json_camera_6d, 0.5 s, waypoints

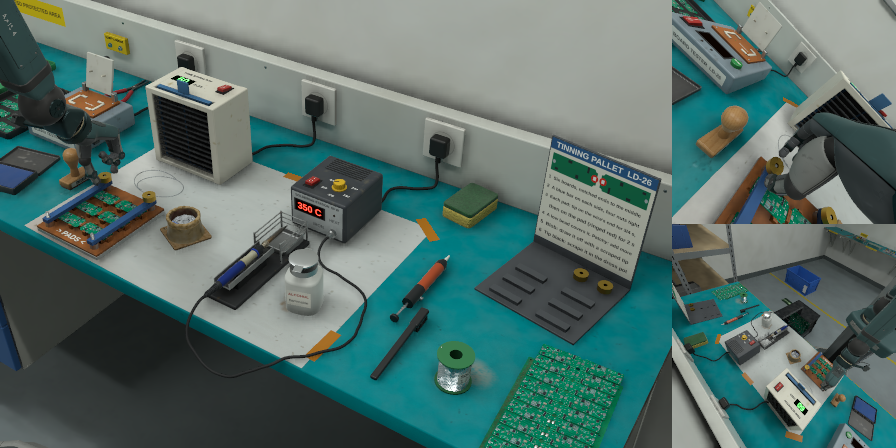R -440 -98 1585, 0 80 60, 52 -51 68, 18, tips 15 24 124, 15 70 126, 6 44 74. Base. Camera 917, 0 -80 -60
{"arm": {"position": [-0.440, -0.098, 1.585], "rotation": [-0.852, -0.314, 0.419, 0.523, -0.512, 0.682], "gripper": 0.018, "thumb": [0.015, 0.024, 0.124], "index": [0.015, 0.070, 0.126], "middle": [0.006, 0.044, 0.074]}, "base": [0.000, 0.000, 0.000]}

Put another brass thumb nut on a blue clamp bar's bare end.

{"arm": {"position": [-0.423, -0.155, 1.536], "rotation": [-0.830, -0.334, 0.447, 0.558, -0.500, 0.662], "gripper": 0.019, "thumb": [0.015, 0.023, 0.124], "index": [0.015, 0.070, 0.126], "middle": [0.006, 0.043, 0.074]}, "base": [0.000, 0.000, 0.000]}
